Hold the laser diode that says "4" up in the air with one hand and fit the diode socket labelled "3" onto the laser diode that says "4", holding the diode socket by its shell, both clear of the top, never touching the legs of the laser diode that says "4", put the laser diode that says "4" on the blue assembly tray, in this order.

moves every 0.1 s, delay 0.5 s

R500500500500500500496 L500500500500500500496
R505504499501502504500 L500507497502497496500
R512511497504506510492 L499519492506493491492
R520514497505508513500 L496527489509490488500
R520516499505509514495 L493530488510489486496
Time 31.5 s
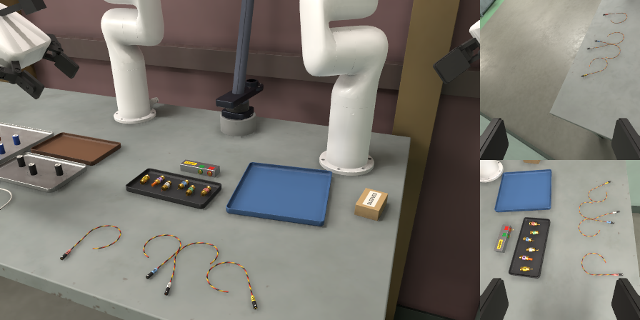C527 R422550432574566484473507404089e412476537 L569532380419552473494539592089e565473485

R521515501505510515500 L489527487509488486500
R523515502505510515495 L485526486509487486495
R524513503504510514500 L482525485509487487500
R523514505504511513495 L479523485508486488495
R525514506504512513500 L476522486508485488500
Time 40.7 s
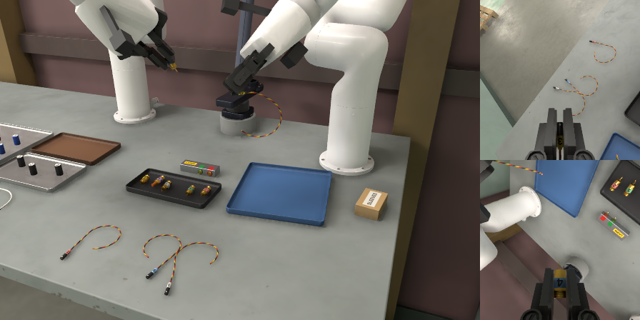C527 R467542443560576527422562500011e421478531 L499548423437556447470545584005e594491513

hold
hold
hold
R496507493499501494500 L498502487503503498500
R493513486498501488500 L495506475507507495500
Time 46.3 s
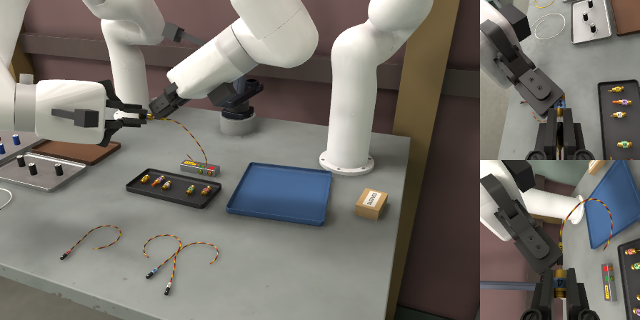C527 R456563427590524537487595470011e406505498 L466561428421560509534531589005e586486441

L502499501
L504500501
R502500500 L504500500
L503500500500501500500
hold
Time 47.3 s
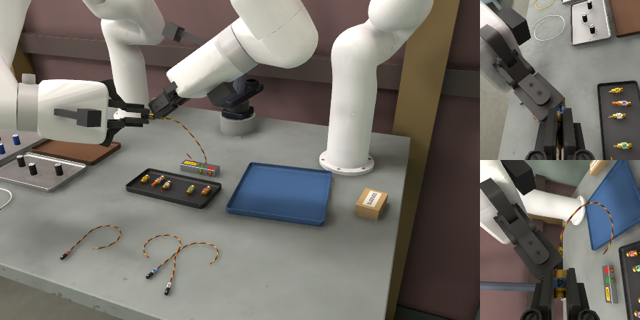C527 R457563427590523537488595470011e406505498 L466561429420560509534532589005e586486441

hold
hold
hold
hold
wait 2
L511491498
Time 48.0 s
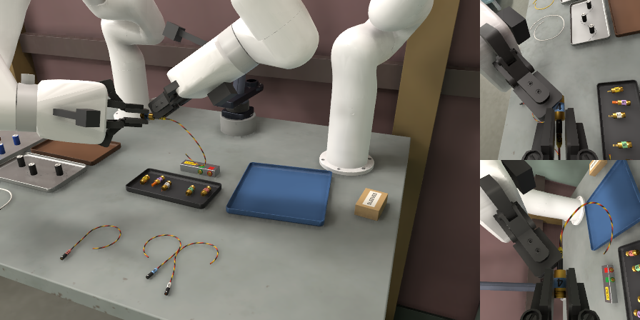C527 R457563426590523537487595470011e406505498 L466561429420560510534532588012e586486441

R501501500499500500500 L523481496e513494522
R507504502492499502500 L530478491e516495525
R514509505485499504500 L532480490500500500540e515497523
R521512508481499505500 L534482487500500500540e514499520
R523516510480500505500 L536483487500500499540e514501518
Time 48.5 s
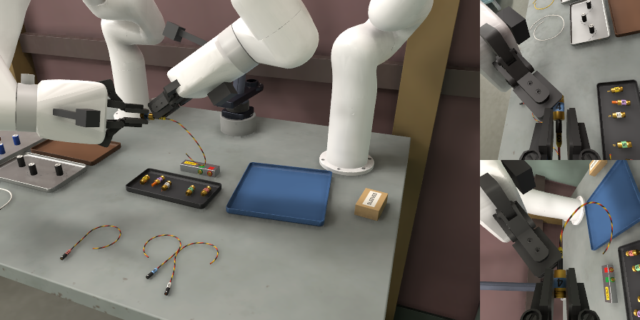C527 R457563426590523537488595470011e406505498 L466561429420560510534532588012e586486441

R527516511480500505500 L538484484500500499540e513502516
R531517513481499506500 L538485484501500500540e510501514
R534520515481498506500 L539485483501500500540e503498514
R535522516481499506500 L539486483500501500540
R535523515481499506500 L538487483500501500540
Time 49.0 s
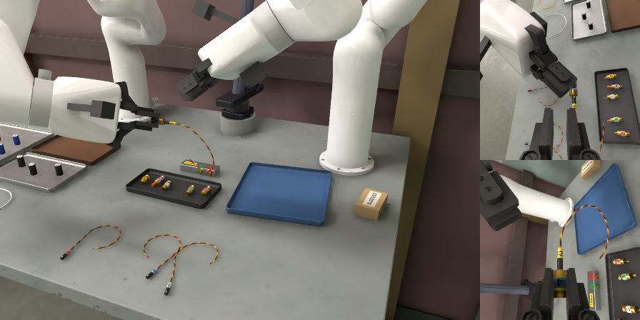C527 R462567428588534533484587454011e409499502 L481550424420559509534532588012e594484453

R536523514481499506500 L539487482500500499540
R536525515481499506500 L538487481e496497504
R535526513481499506500 L536489482e497498500
R532528511481499507500 L536490483
R531528510481498507500 L535490484
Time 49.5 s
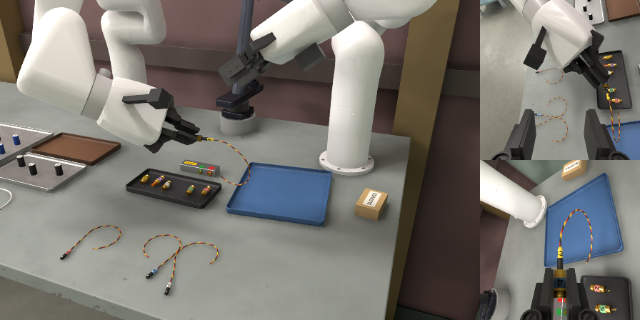C527 R479577435583551520479564426011e418488512 L502542415420559509534532588050e600484461

R526528508481498506500 L532490485
R522527506481498506500 L530491485
R518526504485499505500 L528493486
R515523502489500504500 L526493487e508507491
R509518500494500503500 L522494490
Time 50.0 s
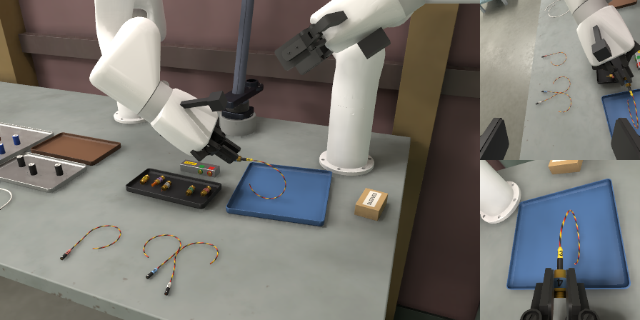C527 R497590441576565503476532408011e426485517 L521536405420560509534532588089e600484463

R507512500498500501500 L518495492
R504506499 L511497495
R500503500
hold
R500500500
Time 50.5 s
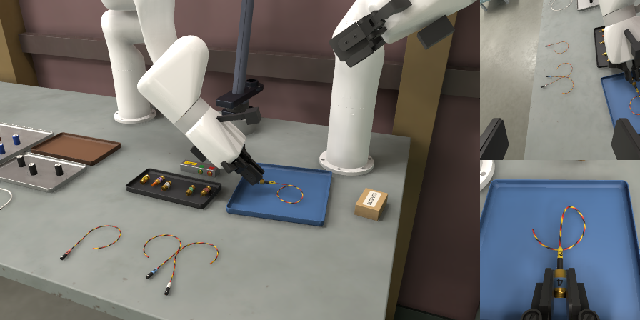C527 R508604444570570486478502403011e432489513 L537531398420560509534532588089e603487459

R500500500500500500511
hold
hold
hold
hold
hold
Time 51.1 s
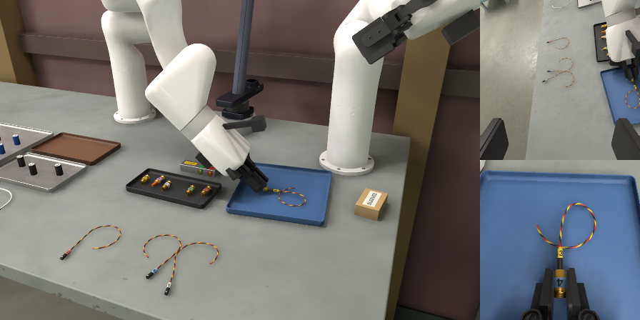C527 R510608444569571484478500402011e434492510 L542530395421560509534532588089e604488457

R500498500
R498487500
R495475501
R492467501
R490467503501500500540
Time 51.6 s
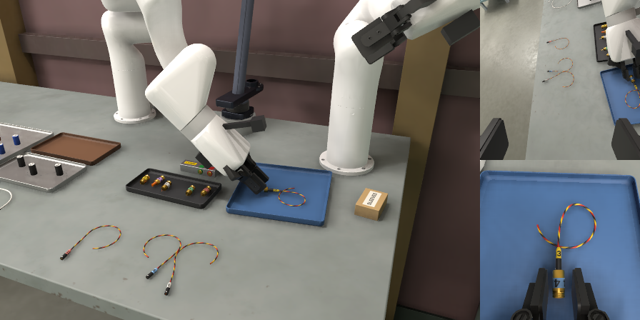C527 R510608444569571484478500402022e434492510 L542530395421560509534532588089e604488457

R488467502500500500540
R487468502500500500540
R488471502500500500540
R490476502501499500540
R494487502501499500540
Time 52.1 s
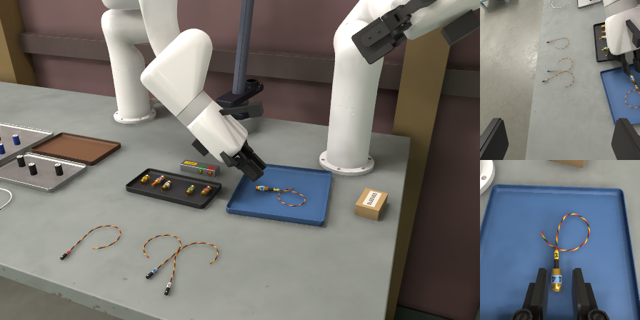C527 R508599444569571484478500403022e432486517 L542530395421560509534532588089e604488457

R497495500500500500539
hold
hold
hold
hold
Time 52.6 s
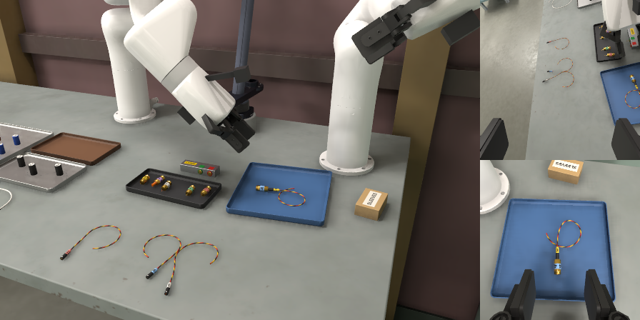C527 R502583446569571484478500403049e428479530 L542530395421560509534532588089e604488457

hold
hold
hold
hold
hold
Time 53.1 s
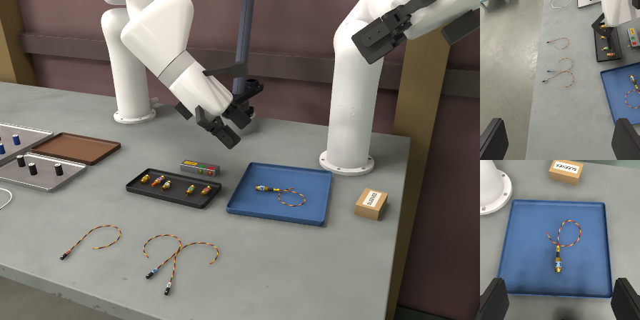C527 R501581446569571484478500403088e428478532 L542530395421560509534532588089e604488457

hold
hold
hold
hold
hold
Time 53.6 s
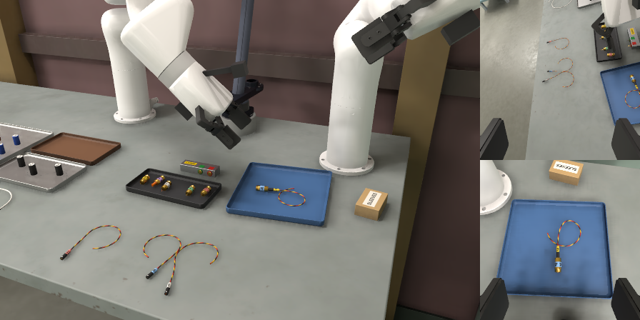C527 R501581446569571484478500403088e428478531 L542530395421560509534532588089e604488457

hold
hold
hold
hold
hold
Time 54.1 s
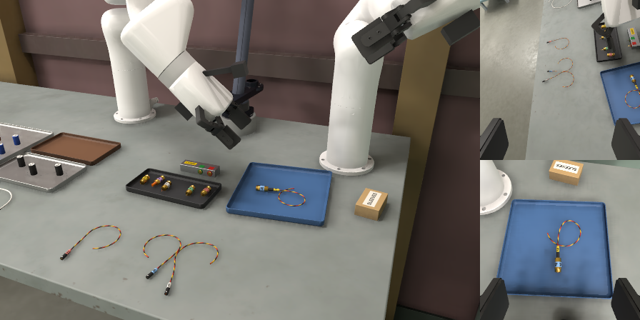C527 R501581446569571484478500403088e428478531 L542530395421560509534532588089e604488457

done
